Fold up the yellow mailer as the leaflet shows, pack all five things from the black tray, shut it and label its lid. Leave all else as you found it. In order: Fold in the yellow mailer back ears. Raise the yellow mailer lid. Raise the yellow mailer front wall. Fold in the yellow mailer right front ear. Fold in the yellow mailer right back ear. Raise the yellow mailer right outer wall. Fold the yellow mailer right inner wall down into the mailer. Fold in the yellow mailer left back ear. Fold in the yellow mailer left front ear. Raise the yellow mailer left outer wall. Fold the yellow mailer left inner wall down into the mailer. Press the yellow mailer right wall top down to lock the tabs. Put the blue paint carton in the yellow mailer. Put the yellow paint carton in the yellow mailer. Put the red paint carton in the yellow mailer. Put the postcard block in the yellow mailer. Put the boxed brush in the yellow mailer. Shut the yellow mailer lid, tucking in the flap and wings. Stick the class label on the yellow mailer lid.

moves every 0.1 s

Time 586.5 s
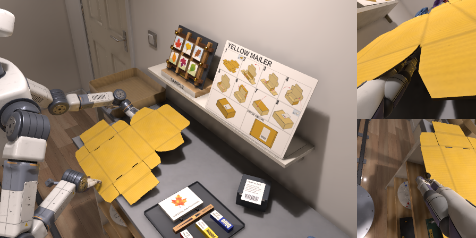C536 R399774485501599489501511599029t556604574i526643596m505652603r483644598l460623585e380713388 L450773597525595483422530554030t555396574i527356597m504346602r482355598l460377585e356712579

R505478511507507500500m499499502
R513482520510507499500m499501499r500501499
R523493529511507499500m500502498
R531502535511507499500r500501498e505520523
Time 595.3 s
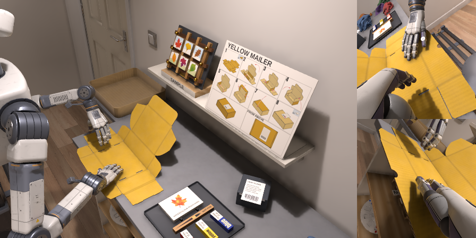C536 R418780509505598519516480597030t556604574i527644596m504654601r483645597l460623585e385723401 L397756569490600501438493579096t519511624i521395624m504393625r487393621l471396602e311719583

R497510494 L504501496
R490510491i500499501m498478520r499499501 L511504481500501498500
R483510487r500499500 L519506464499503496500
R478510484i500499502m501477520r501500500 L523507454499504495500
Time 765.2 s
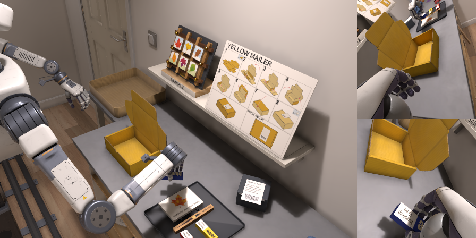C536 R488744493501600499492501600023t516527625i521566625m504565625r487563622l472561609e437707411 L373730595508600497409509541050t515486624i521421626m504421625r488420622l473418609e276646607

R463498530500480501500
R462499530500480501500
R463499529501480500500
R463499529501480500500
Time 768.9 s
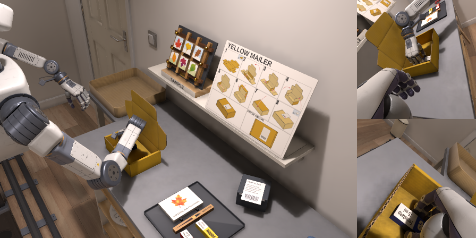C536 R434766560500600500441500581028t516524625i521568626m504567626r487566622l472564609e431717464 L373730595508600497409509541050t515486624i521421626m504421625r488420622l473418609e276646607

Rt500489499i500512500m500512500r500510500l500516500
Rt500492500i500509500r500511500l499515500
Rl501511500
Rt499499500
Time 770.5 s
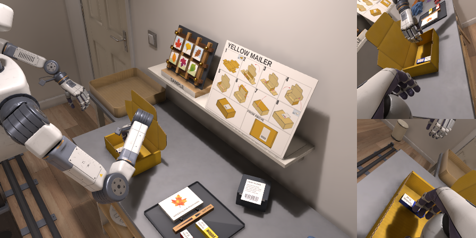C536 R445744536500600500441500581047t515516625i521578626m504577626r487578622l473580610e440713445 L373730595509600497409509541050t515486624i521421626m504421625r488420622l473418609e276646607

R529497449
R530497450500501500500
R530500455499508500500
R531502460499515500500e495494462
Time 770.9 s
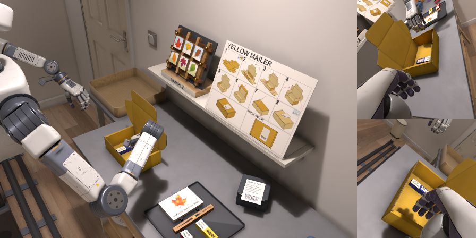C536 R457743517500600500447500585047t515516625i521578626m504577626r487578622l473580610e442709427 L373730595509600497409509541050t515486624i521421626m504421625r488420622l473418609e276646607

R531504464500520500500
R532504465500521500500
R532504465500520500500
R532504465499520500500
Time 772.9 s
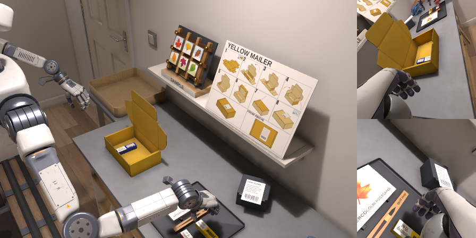C536 R520750446499600500575500566047t515516625i521578626m504577626r487578622l473580610e430698393 L373730595509600497409509541050t515486624i521421626m504421625r488420622l473418609e276646607

R519502479499513500500
hold
R501500499
hold
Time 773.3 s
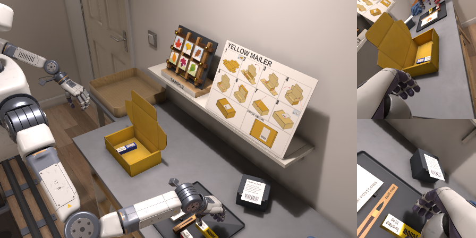C536 R523751443499600500580501560047t515516625i521578626m504577626r487578622l473580610e431698393 L373730595508600497409509541050t515486624i521421626m504421625r488420622l473418609e276646607

hold
R500500500 L500500500
R500503500
R500518500500499500500
R500534500500498500500
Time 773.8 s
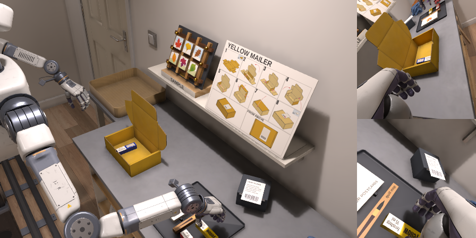C536 R523753443500600500580501560047t515516625i521578626m504577626r487578622l473580610e431699394 L373730595509600497409509541050t515486624i521421626m504421625r488420622l473418609e276646607

R500540500
R501533500
R500520500
hold
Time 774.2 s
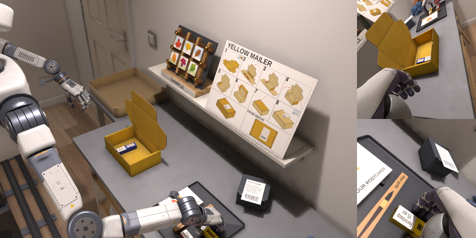C536 R523766443499600500579501561047t515516625i521578626m504577626r487578622l473580610e430703399 L373730595508600497409509541050t515486624i521421626m504421625r488420622l473418609e276646607

hold
hold
hold
Rt500506500i500495500m500494500r500495500l500497500
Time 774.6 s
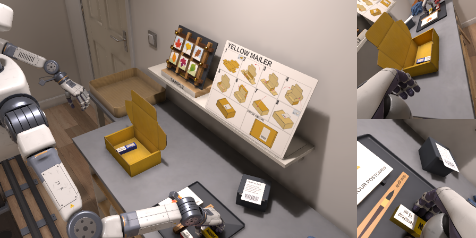C536 R523766443499600500579501561046t515516625i521578626m504577626r487578622l473580610e430703399 L373730595508600497409509541050t515486624i521421626m504421625r488420622l473418609e276646607

hold
Ri500494500m500494500r500495500l500497500
R500500500t500505500i500494500m500494500r500494500l500497500
Rt500505500i500494500m500494500r500494500l500496500
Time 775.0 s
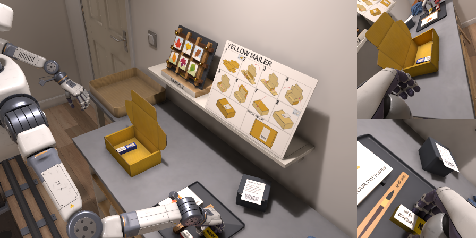C536 R523766443499600500579501561031t515523625i521570626m504568626r487570622l473576609e430703399 L373730595509600497409509541050t515486624i521421626m504421625r488420622l473418609e276646607

Rt500505500i500494500m500494500r500494500
Rt500505500i500494500m500494500r500494500l500496500
Rt500501500i500494500m500499500r500494500l500496500
Rt500504499i500498499m500498499r500494500l500489500
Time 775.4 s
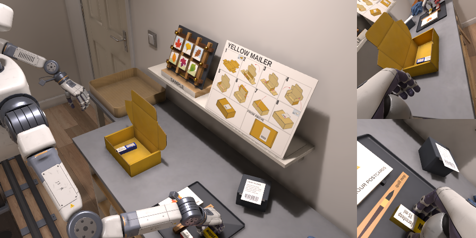C536 R523766443499600500579501561025t515524625i521564626m504565626r487563622l473570610e430703399 L373730595509600497409509541050t515486624i521421626m504421625r488420622l473418609e276646607

Rt501509498i500497499l500490500
Rt501515496i500496498m500496498r500498499
Ri500494498r501498499
Ri499493498m500496499l500498500
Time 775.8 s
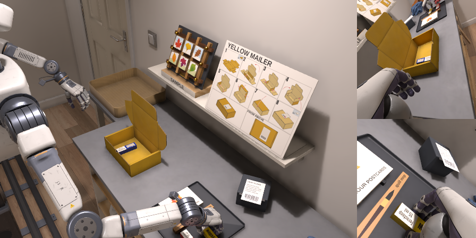C536 R523766443499600500579501561023t516526624i521565625m504564625r488562622l472561610e430703399 L373730595508600497409509541050t515486624i521421626m504421625r488420622l473418609e276646607

Rt499513497
hold
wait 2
R499488501500499500500
R497476504500498500500
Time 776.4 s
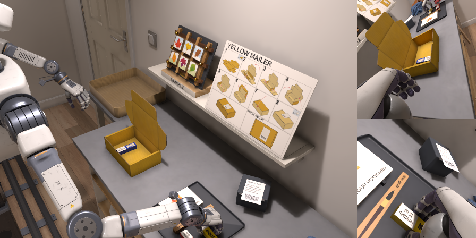C536 R523765443499600500579501562023t516526624i520565625m504564626r488562622l472560610e430703398 L373730595508600497409509541050t515486624i521421626m504421625r488420622l473418609e276646607

R490470512500493500500
R481471521500487500500e497494490
R475472529501483500500
R472472532500481500500
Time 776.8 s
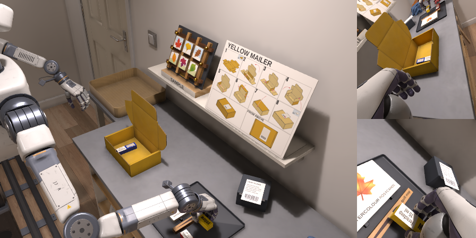C536 R517753450500600500569500573023t516526624i520565625m504564626r488562622l472560610e429700394 L373730595508600497409509541050t515486624i521421626m504421625r488420622l473418609e276647607

R471475533500480500500
R469479534500479500500t498513497i500493498r500498499
R469486534501480501500
R470491534501480501500
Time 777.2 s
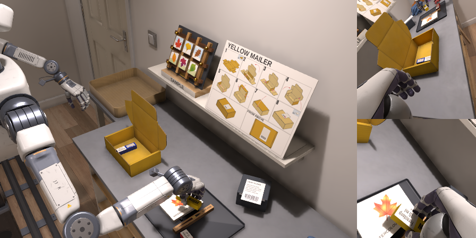C536 R505745463500600499546500589023t515526625i521565625m504564626r487562622l472560610e431698392 L373730595508600497409509541050t515486624i521421626m504421625r488420622l473418609e276647607

R470497534500480501500
R471498534500479500500
R470499534500479500500
R470499534501480500500
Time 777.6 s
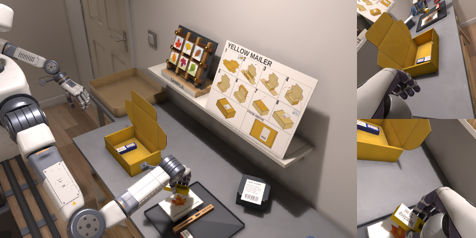C536 R493744477500600499519501598023t515526625i521565625m504564626r487562622l472560610e433699396 L373730595508600497409509541050t515486624i521421626m504421625r488420622l473418609e276647607

R470499534500480501500
R470499534500480501500
R470499534500480500500
R470499534501480500500
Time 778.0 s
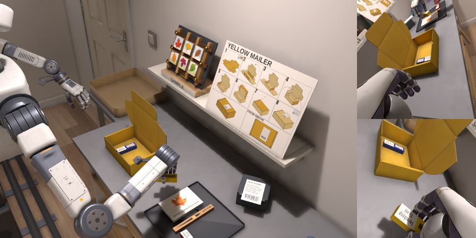C536 R481744490500600499492501600023t515526625i521565625m504564626r487562622l472560610e437702403 L373730595508600497409509541050t515486624i521421626m504421625r488420622l473418609e276647607

R470498534501480500500
R470498534500480501500
R470498534500479500500
R471499534500480500500
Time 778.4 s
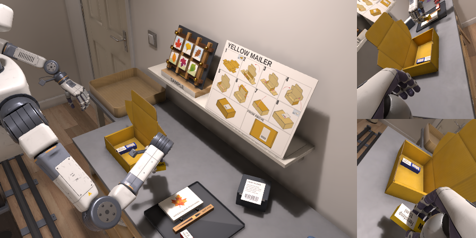C536 R469743504500600499465501594023t515526625i521565625m504564626r487562622l472560610e441705413 L373730595508600497409509541050t515486624i521421626m504421625r488420622l473418609e276647607

R470499535500480500500
R470499537500482501500
R470499540500487501500
R470500544500493500500e497512541
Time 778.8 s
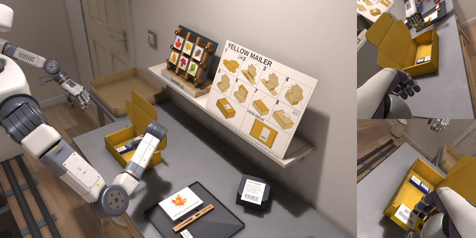C536 R457743519500600499443500582023t515526625i521565625m504564626r487562622l472560610e443708428 L373730595508600497409509541050t515486624i521421626m504421625r488420622l473418609e276647607

R471501548
R471501550
R472503550
R475508547
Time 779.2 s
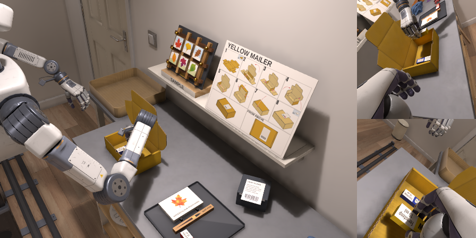C536 R446743538500600499441501581023t515526625i521565625m504564626r487562622l472560610e441712445 L373730595508600497409509541050t515486624i521421626m504421625r488420622l473418609e276646607

R482520538
R491532526501500500500
R497541513
R499542504
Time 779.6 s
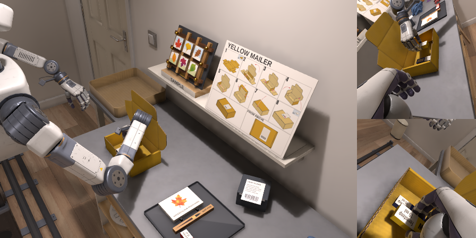C536 R441754550500600499441501581023t515526625i521565625m504564626r487562622l472560610e437714455 L373730596508600497409509541050t515486624i521421626m504421625r488420622l473418609e276646607

R500536500
R500529499
R500516500
hold
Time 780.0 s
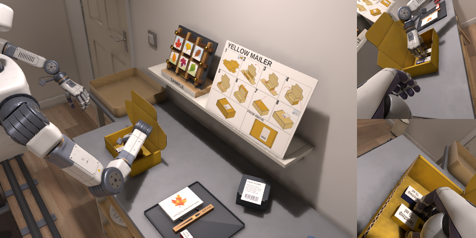C536 R441766550500600500441500581023t515526625i521565625m504564626r487562622l472560610e434716455 L373730595508600497409509541050t515486624i521421626m504421625r488420622l473418609e276646607

R500501500
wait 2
Rt499506498i500497499m500498499r500499500
Rt501500500i500499500m500499500r500500501
Rt500498500i500502500m500502500r500502500l500502500
Rt500496500i500505500m500505500r500504500l500505500
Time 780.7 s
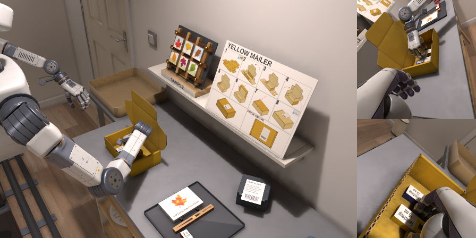C536 R441766550500600500441500581026t515524625i521566625m504564626r487563622l472560610e434717455 L373730595508600497409509541050t515486624i521421626m504421625r488420622l473418609e276646607

Rt500491500i500511500m500509500r500509499l500515500
Rt500491500i500511500m500513500r500514500l500514500
Rt500495500i500507500m500510500r500510500l501512500
Rr500506500l500507499
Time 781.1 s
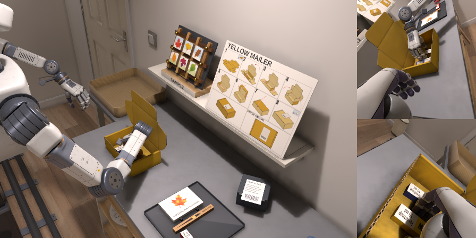C536 R441766550500600500441500581046t515516625i521577625m504577626r487576622l472576610e434717455 L373730595508600497409509541050t515486624i521421626m504421625r488420622l473418609e276646607

Rm500501500
hold
R500492500l500501500
R500478500
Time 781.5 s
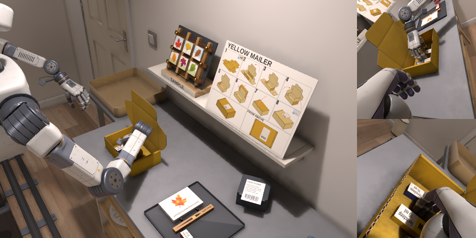C536 R441766550500600500441500581047t515516625i521577625m504578626r487578622l472580609e434716455 L373730595508600497409509541050t515486624i521421626m504421625r488420622l473418609e276646607

R499463498
R497455495
R501457487
R509467475
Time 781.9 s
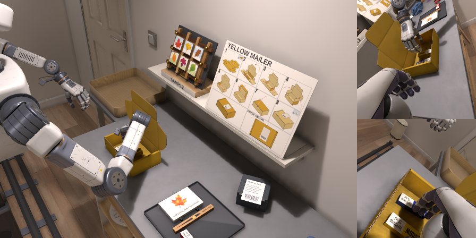C536 R441750548501600500441500581047t515516625i521577625m504578626r487578622l472580609e438714452 L373730595509600497409509541050t515486624i521421626m504421625r488420622l473418609e276646607

R517479463
R522489454
R526494450
R527495449e504492458
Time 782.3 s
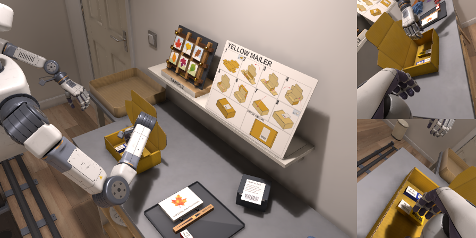C536 R449744531500600500441500581047t515516625i521577625m504578626r487578622l472580609e442711437 L373730595509600497409509541050t515486624i521421626m504421625r488420622l473418609e276646607

R526497452499504500500
R524500458499511500500
R523503462500516500500
R523503463500519500500
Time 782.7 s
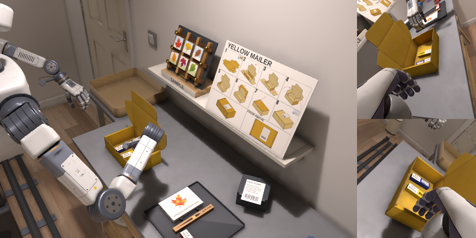C536 R459743513500600500452500588047t515516625i521577625m504578626r487578622l472580609e441708421 L373730595509600497409509541050t515486624i521421626m504421625r488420622l473418609e276646607

R523504463500520500500
R523504463500520500500
R523504463500519500500
R523503463500519500500
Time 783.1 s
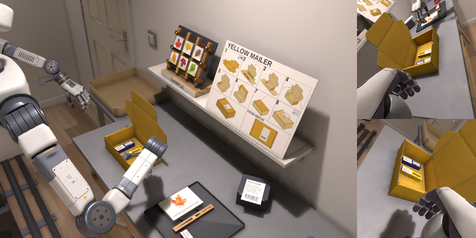C536 R468745498500600500477500597047t515516625i521577625m504578626r487578622l472580609e436704406 L373730595509600497409509541050t515486624i521421626m504421625r488420622l473418609e276646607

R522503463499519500500e485490471
R522504463499519500500
R523504463500519500500
R523504463500520500500
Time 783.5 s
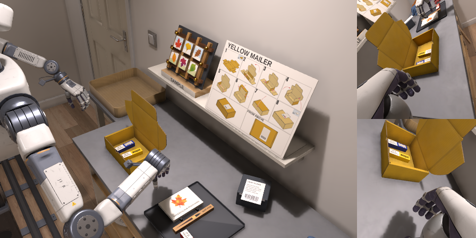C536 R477746484500600500503500600047t515516625i521577625m504578626r487578622l472580609e430700395 L373730595509600497409509541050t515486624i521421626m504421625r488420622l473418609e276646607

R523504462500520500500
R523504463499519500500
R523503463499519500500
R523503463500520500500
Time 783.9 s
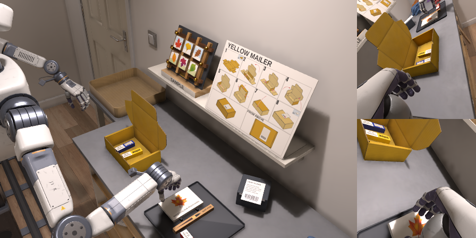C536 R486747469499600500530500595047t515516625i521577625m504578626r487578622l472580609e424696387 L373730595509600497409509541050t515486624i521421626m504421625r488420622l473418609e276646607

R523504463500519499500e484499490
R523504463500519499500e486501493
R523503463499519500500e488501494
R522503463499520500500
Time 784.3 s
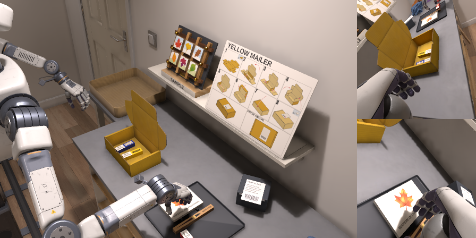C536 R495749454500600500554500584047t515516625i521577625m504578626r487578622l472580609e419696383 L373730595509600497409509541050t515486624i521421626m504421625r488420622l473418609e276646607

R523503463500520500500
R523504463500519500500
R523504463500519500500
R522504463499519500500
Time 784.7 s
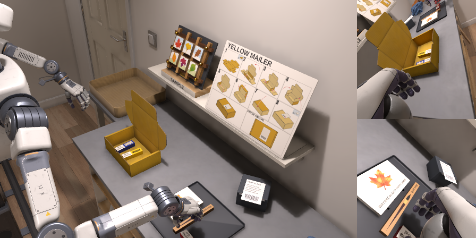C536 R504750439499600501575500567047t515516625i521577625m504578626r487578622l472580609e416697383 L373730595509600497409509541050t515486624i521421626m504421625r488420622l473418609e276646607

R518503471499515500500
R510501485499508499500
R503500496
hold
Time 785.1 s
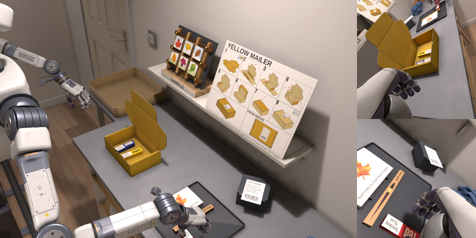C536 R509751431500600500583500555047t515516625i521577625m504578626r487578622l472580609e415697383 L373730595509600497409509541050t515486624i521421626m504421625r488420622l473418609e276646607

R499500501500500500500
R500503500
R500518500500499500500
R500534499500498500500
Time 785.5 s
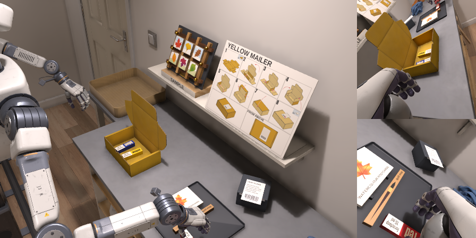C536 R509753431500600500583500556047t515516625i521577625m504578626r487578622l472580609e415698383 L373730595509600497409509541050t515486624i521421626m504421625r488420622l473418609e276646607

R499540500
R500534500500499500500
R500520500
hold
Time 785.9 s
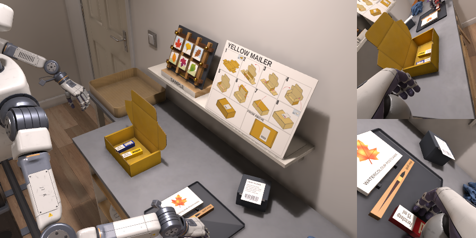C536 R508766431499600500582500557047t515516625i521577625m504578626r487578622l472580609e415702387 L373730595508600497409509541050t515486624i521421626m504421625r488420622l473418609e276646607

hold
hold
R500500500t500506500i500495500m500494500r500495500l500494500
hold
Ri500495500m500494500r500494500l500494500
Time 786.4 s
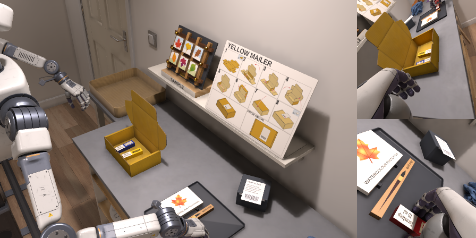C536 R508766431500600500582500557039t515520625i521574625m504573626r487574622l472575609e415702387 L373730595508600497409509541050t515486624i521421626m504421625r488420622l473418609e276646607

Rt500505500i500495500m500494500r500494500l500495500
Rt500505500i500495500m500494500r500494500l500495500
Rt500505500i500495500m500494500r500494500l500495500
Rt500505500i500495500m500494500r500494500l500495500
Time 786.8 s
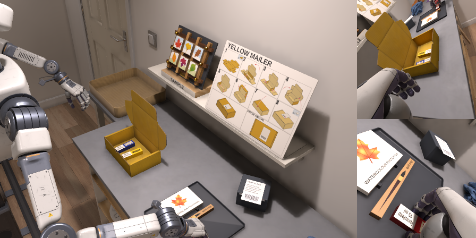C536 R508766431500600500582500557027t515525625i521568625m504567626r487567622l472569609e415702387 L373730595509600497409509541050t515486624i521421626m504421625r488420622l473418609e276646607

Rt500502500i500495500m500497500r500494500l500495500
Rt500500499i500497500m500499499r500494500l500495500
Rt500507498m500498498r500498499l501495500
Rt500513497i500497499m500497499r500498499
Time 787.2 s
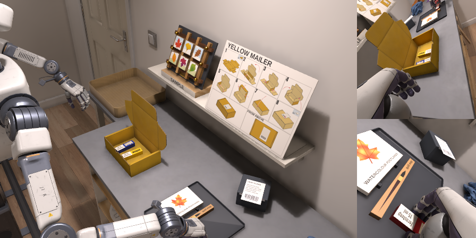C536 R508766431500600500582500557025t516524625i521565626m504564625r487562622l472563609e415702387 L373730595508600497409509541050t515486624i521421626m504421625r488420622l473418609e276646607

Rt500516496i500496498m500496499
Rt500514497i500495498
Rt500512497i500494498
Rt499512497
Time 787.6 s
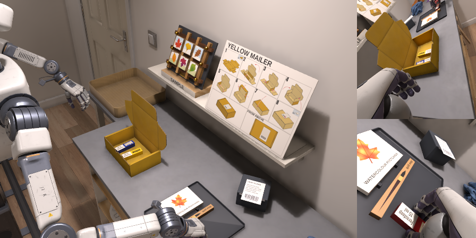C536 R508766431500600500582500557023t516527624i521566625m504564626r487562622l473561609e415702387 L373730595508600497409509541050t515486624i521421626m504421625r488420622l473418609e276646607

hold
hold
R499488502500499500500
R497476505500498500500
R492470514500493500500
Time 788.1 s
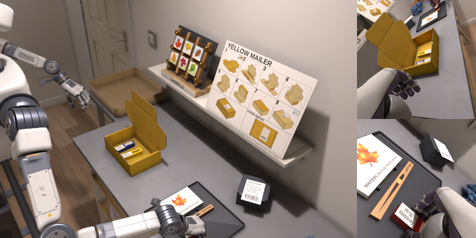C536 R508762432500600500581500558023t516527624i521566625m504564626r487562622l473561609e415701386 L373730595508600497409509541050t515486624i521421626m504421625r488420622l473418609e276646607

R486471524500487500500
R481472532500482500500
R478473537500480500500
R477476538500479501500
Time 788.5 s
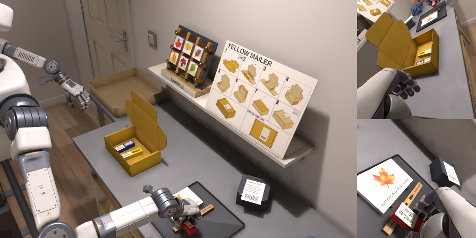C536 R501751443500600499567500574023t516527624i521566625m504564626r487563622l473561609e417696382 L373730595508600497409509541050t515486624i521421626m504421625r488420622l473418609e276646607

R477478539500479501500
R477485538501480501500
R477491539501480500500
R477497539501479500500
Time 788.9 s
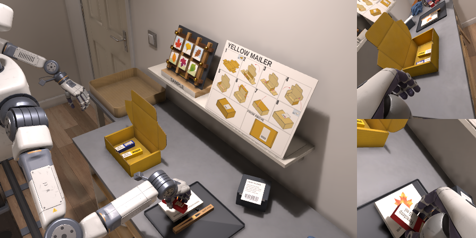C536 R492744459500600500544500590023t516527624i521566625m504564626r487562622l473561609e422694383 L373730595508600497409509541050t515486624i521421626m504421625r488420622l473418609e276646607

R477498539500479500500t498512497m500495498r501498499
R478499538500479500500
R478499538500480500500
R477499538501480501500
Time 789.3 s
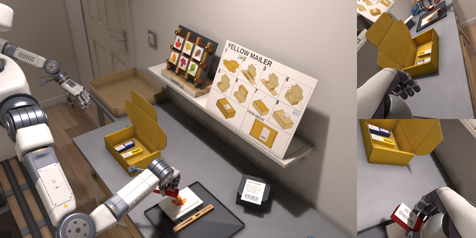C536 R483744474500600499517501599023t516527624i521566625m504564625r488563622l473561609e429695389 L373730595508600497409509541050t515486624i521421626m504421625r488420622l473418609e276646607

R477499539500479501500e515514525
R477499539500479500500
R477499539500479500500
R477498538501480500500
